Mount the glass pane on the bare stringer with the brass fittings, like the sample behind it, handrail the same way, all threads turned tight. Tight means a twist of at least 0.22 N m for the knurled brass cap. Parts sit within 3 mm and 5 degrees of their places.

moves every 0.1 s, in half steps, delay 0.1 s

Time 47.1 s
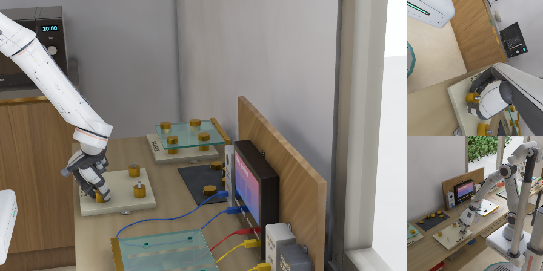C519 R421690681529592527434499575031t521539677i534591678m508593678r485561579l469560572e368548621

Rt500489500i500512500m500510500l500500504
Rt500491500m501508500r500497508l501498504
Rt500495500r500498505l501497508
Rr501496506l501498505
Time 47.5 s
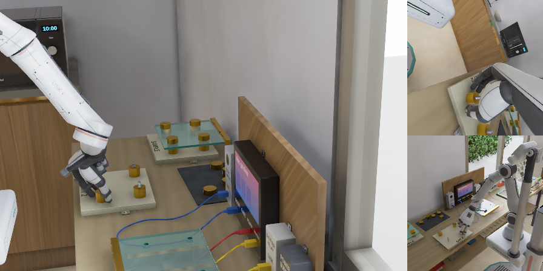C519 R421690681529592527434499575051t521530677i534602678m509603678r486558586l469557578e368548621

Rr501498505
Rl501500502
R502496499r500500503l501500502
R502490499r499501502l500500502
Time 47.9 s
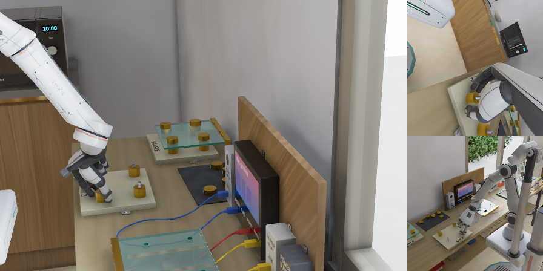C519 R421690681529592527434499575052t521529677i534602678m509603678r487556591l470556582e368548621

R499466498r499501502l500500502
R502440499500502500500r500501502l500499502
R520426509501510502500
R539432521502522503500l501499501
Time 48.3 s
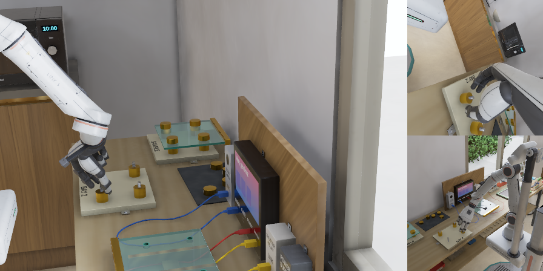C519 R423679681530592526437498578052t521529677i534602678m509603678r486557593l469556584e360546618

R556458529503530505500
R565484533503534505500
R568500533503536505500
R568500533502538503500
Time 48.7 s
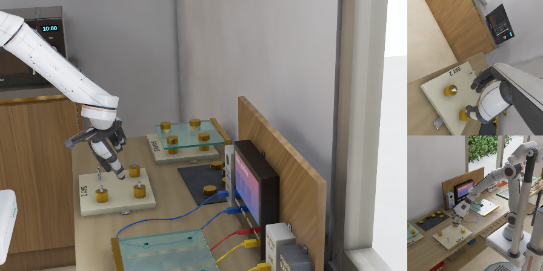C519 R437674688531593520458495591052t521529677i534602678m509603678r486557594l470555585e362546619

R566498534504538502500
R567498536504538502500
R569498535504538502500
R568500533504538502500
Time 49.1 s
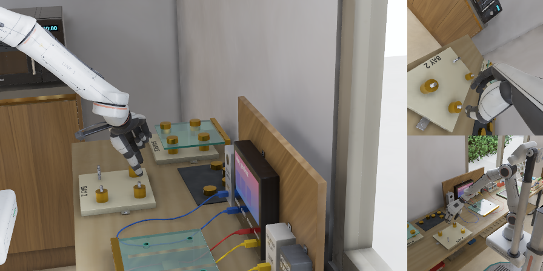C519 R451674696532594512485492599052t521529677i534602678m509603678r486557594l470555585e368548623

R568498533504538502500
R568498533504538502500
R569498532504538502500
R568500533504538502500
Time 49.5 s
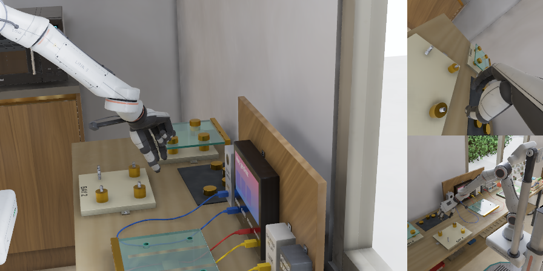C519 R466674703531595505514491599052t521529677i534602678m509603678r486557594l470555585e374551628

R569498535504538502500
R566498534504536502500
R560496529503532501500
R554496526501526502500
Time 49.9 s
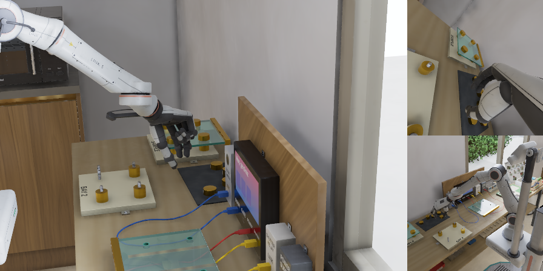C519 R480674710527596499540490591052t521530677i534602678m509603678r486557594l470555585e381556635

R551496525503524501500
R557502528502522499500
R562506532502518499500
R569508535502516499500
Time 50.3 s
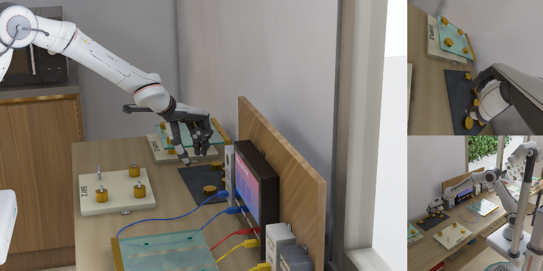C519 R493675717525597495554490583052t521530677i534602678m509603678r486557594l470555585e388562641

R578514538
R586520543
R580522537
R560518529
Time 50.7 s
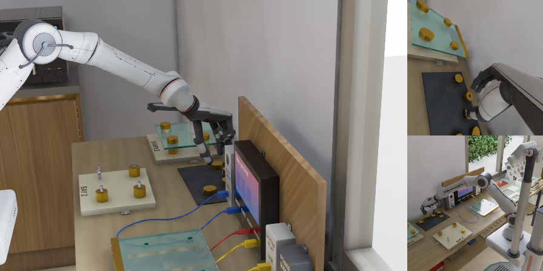C519 R510680725524597494558491581052t521530677i534602678m509603678r486557594l470555585e400575648

R533508515
hold
hold
R499498498502502499500
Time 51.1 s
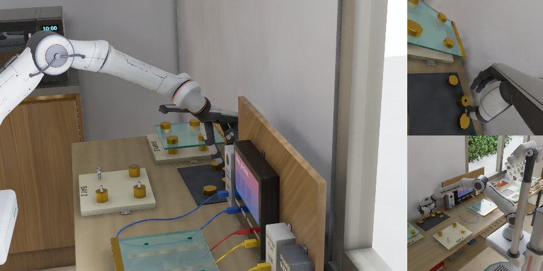C519 R514681728525597495557490581052t521530677i534602678m509603678r486557594l470555585e403579650

hold
hold
R498498497
hold
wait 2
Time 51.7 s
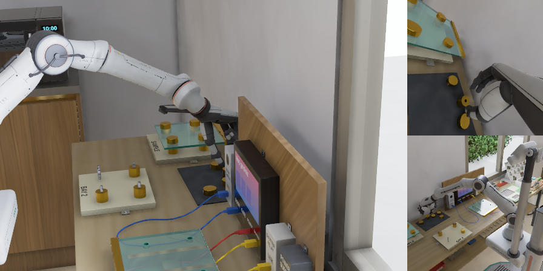C519 R514681728525597495558489581052t521530677i534602678m509603678r486557594l470555585e403579650

R499522498t500502500i500499500m500498500
R498546497t500505500i500496500m500495500
R498558497m500495500
R498546497t500504500i500496500m500495500
R498526497t500504500i500496500m500495500
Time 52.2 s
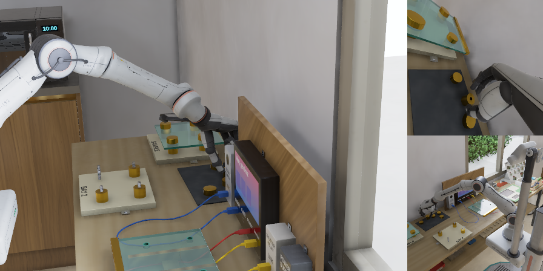C519 R515690727525597495558490581043t522534677i534599678m509598678r486557594l470555585e406584651

R499506498t500504500i500496500m500495500
Rt500504500i500496500m500495500
Rt500504500i500496500m500495500
Rt500504500i500496500m500495500
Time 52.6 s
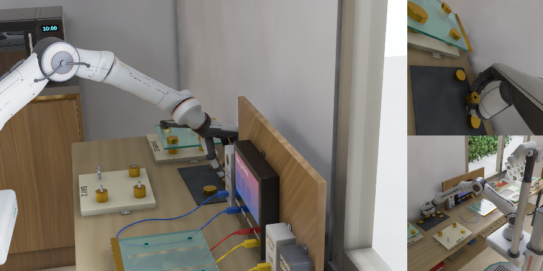C519 R515693727525597495558489581034t522538677i534594678m509592678r486557594l470555585e406584652

Rt500499500i500496500m500499500
Ri500496500
Ri500496500m500500499
Ri500496500
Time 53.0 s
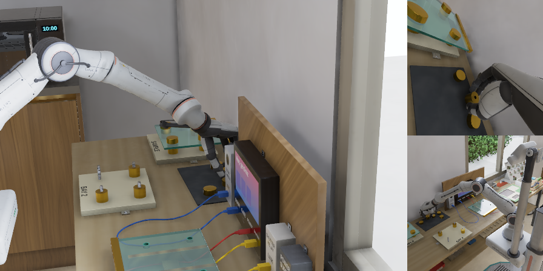C519 R515693728525597495558489581031t522537677i534588678m509591678r486557594l470555585e406584652

Rt500502500i500501500m500499500
Rt501514497i499495498m500493498r499500498l500500498
R498498497t502524494i498491497m499488496r500500496l501500496
Rt501520494m499490496r500500496
Rt502522494i498489497m499488495r500500496l501501496
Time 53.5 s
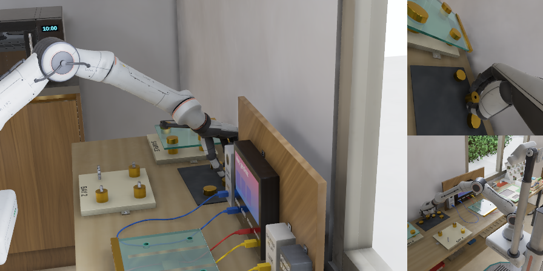C519 R514693727525597495558489581027t522541676i533588678m508590678r486557590l470555581e406584652

Rr500500496l501501496
Rr500500496
R499496498t501522493r500501496l500501497
Rr500501496l500501497
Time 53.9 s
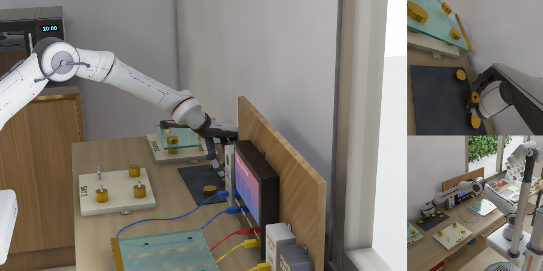C519 R514693727525597495558489581026t522541676i533587678m508589678r486557586l470557577e406584652

hold
Rr499501497l500501497
hold
Rr499502498l500501498
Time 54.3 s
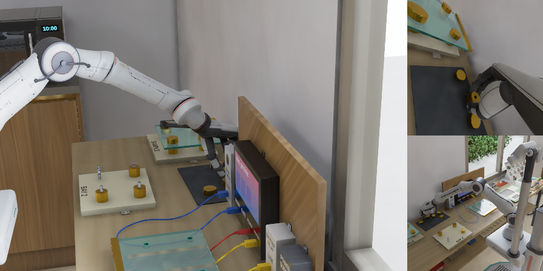C519 R515693727525597495558489581026t522541676i533587678m508590678r486558582l469558574e406584652

R499480498
R499450498
R493418497501496497500t501524493i499488496m500488495r500502498l500501499
R485398495499494498500t501527491i498487495m500486494
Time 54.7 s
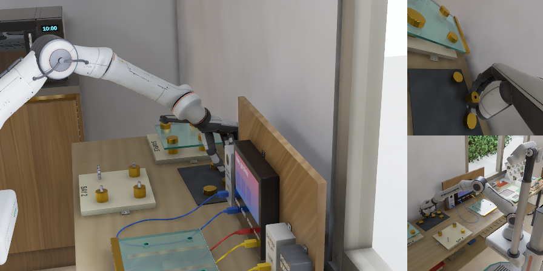C519 R514684728526596495557489581026t522541676i533587678m508590678r486559580l469559573e404580650

R466408495499486498500t501530490i498485495m500484493
R442442494499474498500t502531490
R424472491498466497500
R418488490498464497500
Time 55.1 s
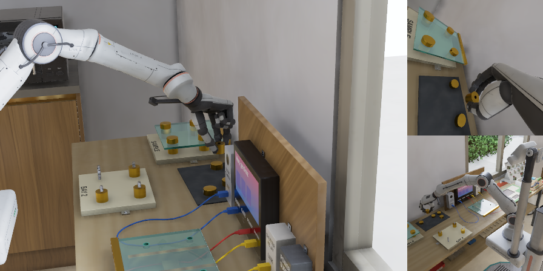C519 R503670727529596499542488590026t521541676i534587677m509589678r486561579l469560572e395569645

R416496491499464498500
R415500489499464498500
R415500489499464498500
R416500491497462499500
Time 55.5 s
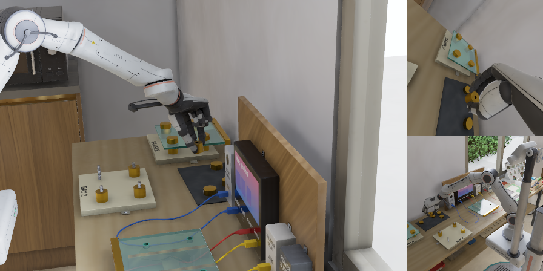C519 R486670725533594506516489598026t521541676i534587677m509589678r486561579l469560572e388561640

R416500491497462499500
R415500489497462499500
R415500489499464498500
R416500491499464498500
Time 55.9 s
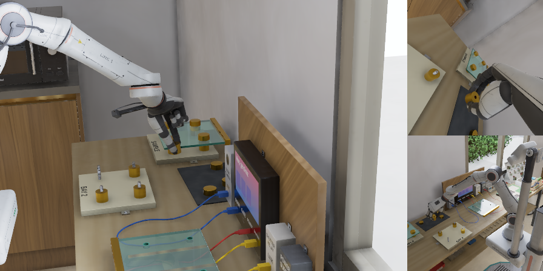C519 R469670724533593513489490599026t521541676i534587677m509589678r486561579l469560572e382556636

R416500491497462499500
R418500490496462498500
R418500490496462498500
R415500489497462499500
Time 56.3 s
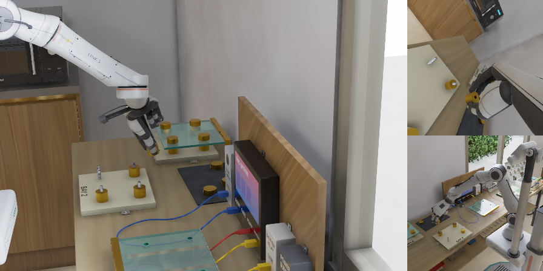C519 R451670722532593520462493592026t521541676i534587677m509589678r486561579l469560572e376553634

R415500489497462499500
R418498490498464497500
R418498490496464498500
R418500490497462499500
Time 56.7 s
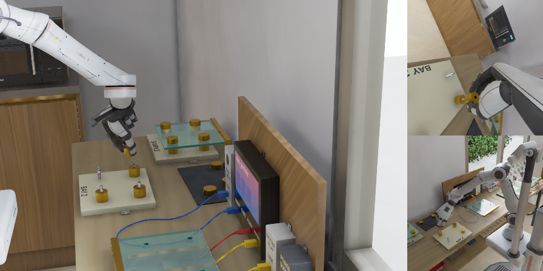C519 R434670721529592526438497579026t521541676i534587677m509589678r486561579l469560572e371550632

R416500491497462499500
R418500490496462498500
R428506491499468498500
R448520492500476500500
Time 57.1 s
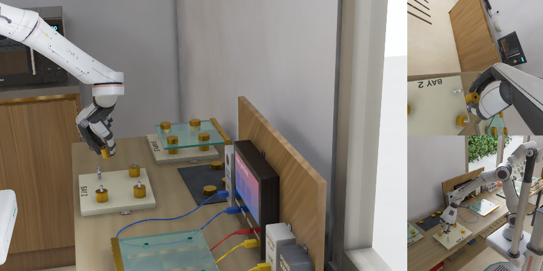C519 R417671720524592532420500560025t521541676i534587677m509589678r486561579l469560572e366549631

R471524495498486501500
R486514497
hold
hold
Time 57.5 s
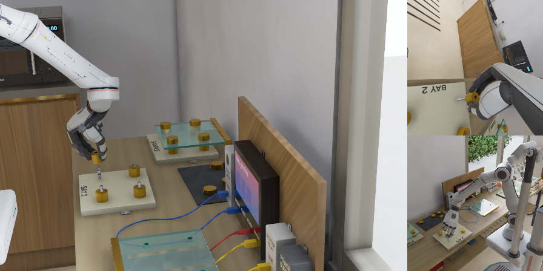C519 R413674719522592533416500555025t521541676i534587677m509589678r486561579l469560572e367549632

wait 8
R498498497
hold
R499498498
hold
hold
R502500499497498507500
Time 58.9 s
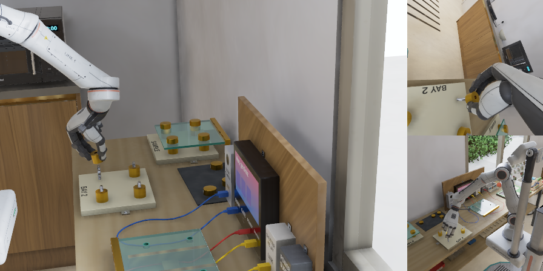C519 R413674719521592533416500555025t521541676i534587677m509589678r486561579l469560572e367549632

R504506502493498516500
R508510505488500522500
R508512505488500522500
R507514503493500516500
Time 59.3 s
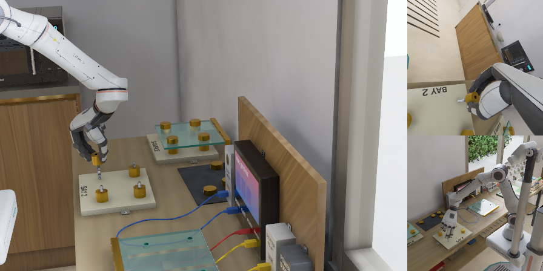C519 R413676720510596526416494554026t521541676i534587677m509589678r486561579l469560572e375554638

R502516499498500508500
R499508498
R497500499
hold
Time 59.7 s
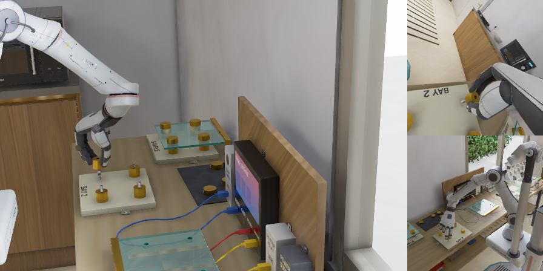C519 R414680720504597524417490554026t521541676i534587677m509589678r486561579l469560572e378556640

hold
R499522498
R499546498
R499550498
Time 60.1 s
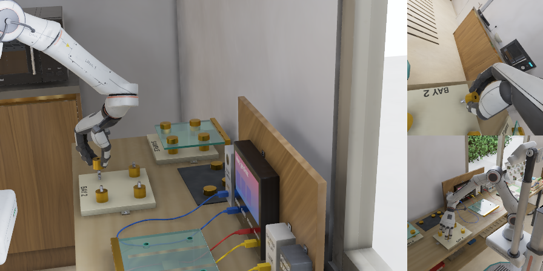C519 R413683720504597524417490554026t521541676i534587677m509589678r486561579l469560572e380558642

R499534498
R498514497
R498502497
hold
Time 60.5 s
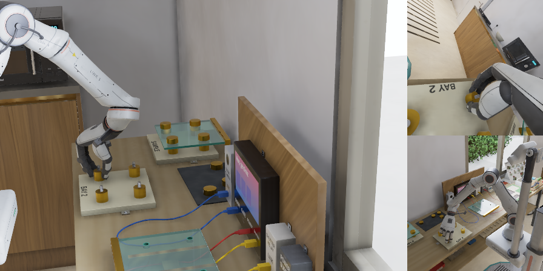C519 R414690720504597524417490554025t521541676i534587677m509589678r486561579l469560572e382559643

hold
R499500498t501516496i498493498m500492497
Rt501500500i500499500m500499500
Rt500499500i500501500m500501500
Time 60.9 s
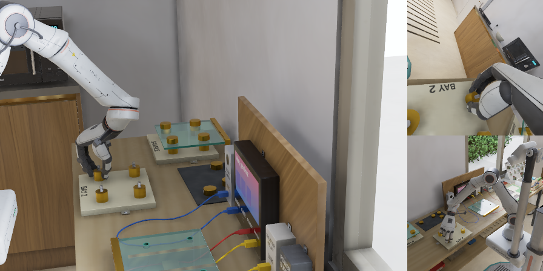C519 R413690720504597524417490554026t521541676i534587678m509590678r486561579l469560572e382559643

Rt500499500i500501500m500501500
Rt500499500i500502500m500502500
R499498498t500498500i500503500m500502500
Rt500492500i500511500m500509500r500500504l501498504
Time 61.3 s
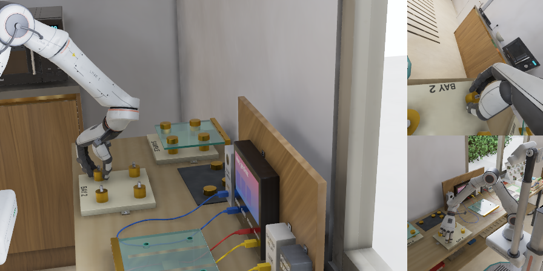C519 R414690720504597524417490554032t521538676i534590678m509593678r486561579l469560572e382559643

Rt500489500i500513500m500511500r500498505l500498504
Rt500493500r500497510l501497508
Rt500498500l500499505
Rr500500505l500500504
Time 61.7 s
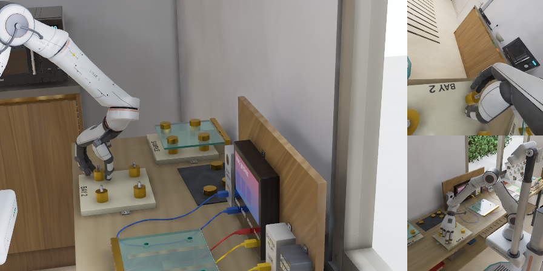C519 R414690720504597524417490554053t521529677i534603678m509603678r486557589l469557580e382559643

Rr500500503l500500502
Rr500500503l501500502
R499496498l501500502
R499484498r500499502l501500502
R498464497
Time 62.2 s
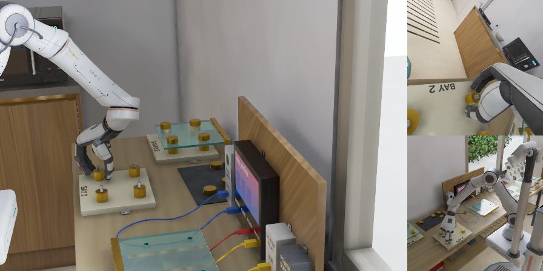C519 R414689720504597524417490554052t521530677i534603678m509603678r486557593l469557583e382559643

R498442497r500500501l500499501
R499424498l500499501
R499414498
R499412498
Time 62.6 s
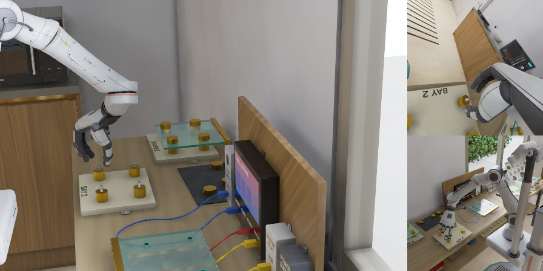C519 R413674720505597525417490554052t521530677i534603678m509603678r486557594l469556584e375554638

R499420498
R499440498
R499464498
R499484498
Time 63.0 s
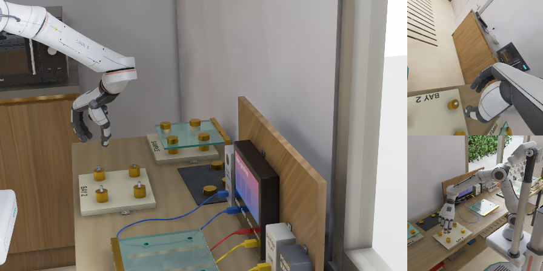C519 R413660720505597524417490554052t521530677i534603678m509603678r486557594l469556584e370551634

hold
hold
hold
B497506500
B491517500
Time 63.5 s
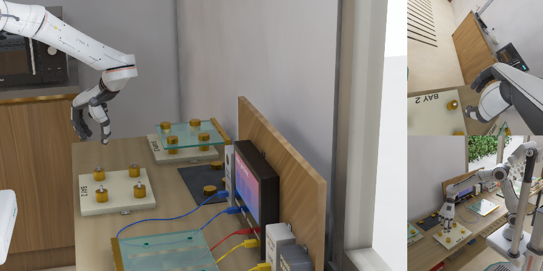C519 R413660720504597525417490554052t521530677i534603678m509603678r486557594l469556584e370551634

B485530500
B480541501
B476549501
B473553500
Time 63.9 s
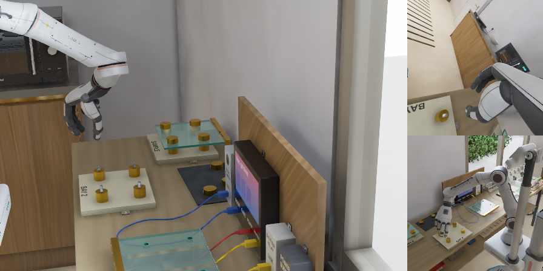C519 R402660736504597525417490554052t521530677i534603678m509603678r486557594l469556584e359551649

B472555500
B474553501
B476548501
R501498497 B479541500
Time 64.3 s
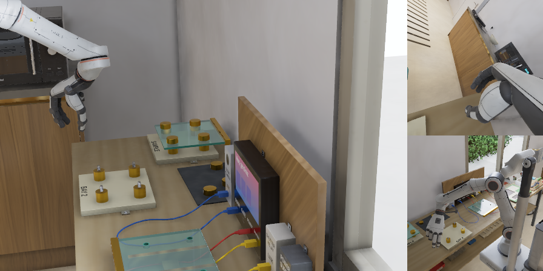C519 R386660757504597524416490554052t521530677i534603678m509603678r486557594l469556584e343551670

B484532500
B490521500
B496509500
hold
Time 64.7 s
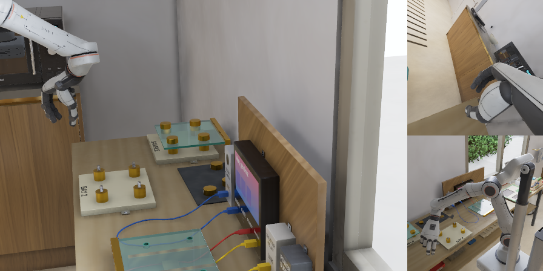C519 R380660766505597524416490554052t521530677i534603678m509604678r486557594l469556584e337551679

hold
hold
hold
hold
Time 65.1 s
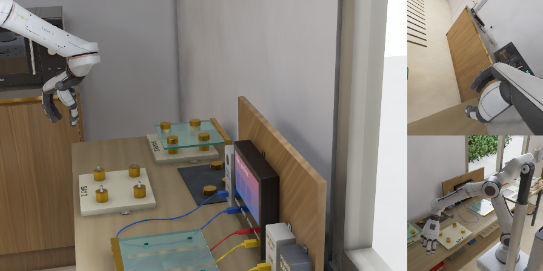C519 R380660765504597524416490554052t521530677i534603678m509604678r486557594l469556584e337551679

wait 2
Rt500499501i499503501
Rt500489502i499514503m500507501r499500504l501499502
Rt500474502i498527503m499522502r499503537l502496521
Rt500467500i497538499m498530502r496537571l499513554
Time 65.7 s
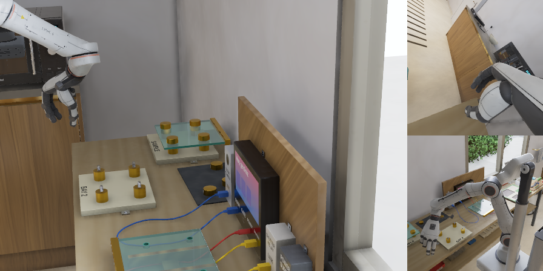C519 R380660765504597524416490554065t521523678i533612680m509607679r486557597l470555586e337551679

Rt500467497i497527497m497534499r493577571l491557566
Rt500478496i498517496m497525498r496587539l488587540
Rr501557508l492571508
Rr503521497l499535493
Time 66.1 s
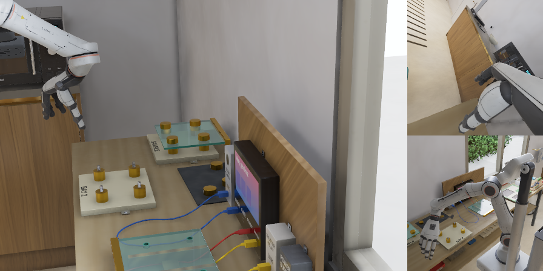C519 R380660765504597524416490554136t521486676i530645678m506646679r480637675l461622655e337551679

Rm500502499r501507498l501512495
R504498495502502499500t500510502i500493501m500495500r500496499l501480505
R514496489506508494500t500516502i500488501m500489500r500490500l500493503
R532492480510516486500t500515501i500488500m500488500r500488500l500496502
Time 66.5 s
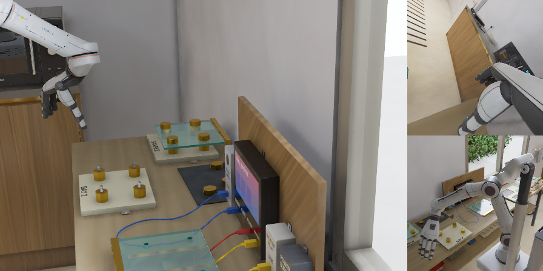C519 R381660765505597525417490555134t521490676i530643678m505646678r482646672l461630653e336550678

R553488467515524479500t500510500i500489500m500489500r500488500l500501501
R569488455518530472500t500509500i500489500m500489500r500488500l500491503
R581492445516536464500t500511500i500488500m500488500r500488500l500491502
R589494438511538458500t500510500i500489500m500488500r500488500l500490501
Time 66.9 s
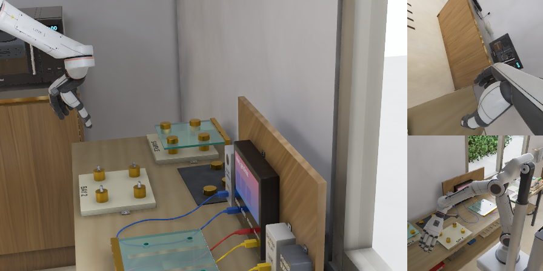C519 R395658758527591533428496569102t521505677i530627678m505631678r482629672l461626655e328546668

R591498431505536452500t500509500i500488500m500488500r500488500l500489500
R592500424497534450500t500509500i500488500m500488500r500488500l500489500
R590502418488532451500t500509500i500490500m500488500r500489500l500496500
R587500413480530453500t500509500i500495500m500495500r500495500l500498500
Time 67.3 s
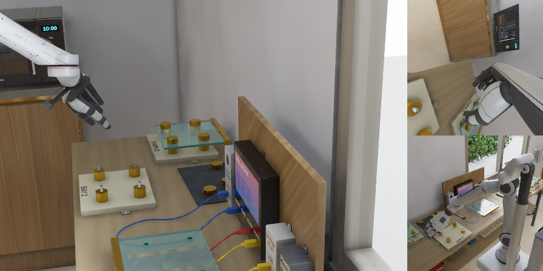C519 R417657743563574524451514586075t521517677i530612678m505615678r482614672l461613655e319544662

R585500405474530455500t500502500i500497500m500495500r500497500l500499500
R573498410471526461500t500503500
R553498427473520472500i500498500m500498500
R544496438475516478500t500507499i500496499m500498499
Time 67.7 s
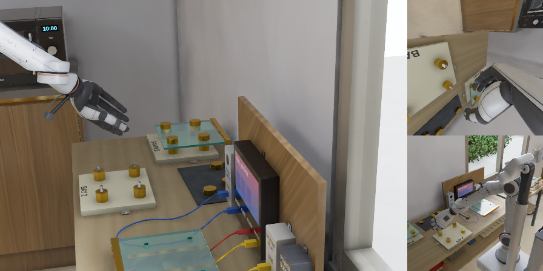C519 R436656723584554498476541588064t521523677i530608678m506609678r482609673l461612655e317544661

R540498442477516482500t500501500i500500499m500500499
R531498452482514486500i500501500
R523498462484510489500t500498500m500501500
R519496467486508492500
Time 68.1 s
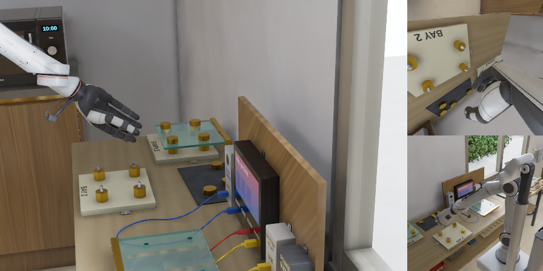C519 R444655710589542481491556582061t521525677i530608678m506608677r482609673l461612655e318544661

R518496468484508493500
R519496467485510495500
R519498467485510495500
R525496454480512494500
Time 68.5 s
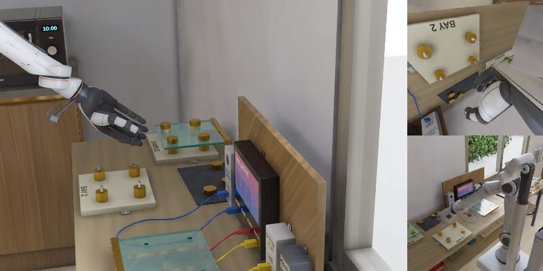C519 R449654703589535471499565576062t521525677i530608678m506608677r482609673l461612655e321544663

R538492425467520492500
R549490401456526494500
R549492389451530497500
R543492388450532503500
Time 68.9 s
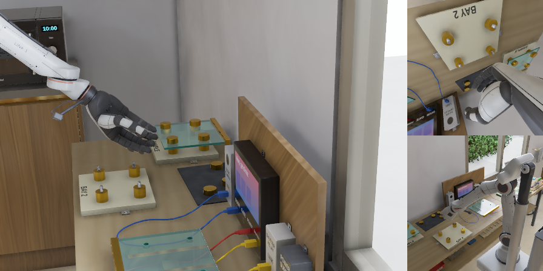C519 R458652684584521450512582556062t521525677i530608678m506608677r482609673l461612655e330546666

R537494392454534510500
R532500393457536515500
R528506393459538518500
R522514395463540523500
